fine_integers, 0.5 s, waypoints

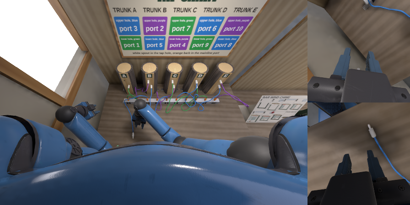R 301 105 981, -30 11 -95, 21 98 4, 37. L 371 381 1123, 49 1 -87, -74 -53 -42, 36. Base. Head 0 62. Camera 95 0 1738, 47 0 -88, 0 -100 0
30148,10455,98098,-2909,-28127,-1076,3660,37092,38074,112338,-24585,13621,-6397,3602,0,0,0,4,10813

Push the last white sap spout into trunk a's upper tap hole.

28007,17021,93727,1104,-26172,304,3660,37097,38095,112324,-24588,13627,-6410,3602,5,11,1,4,10806
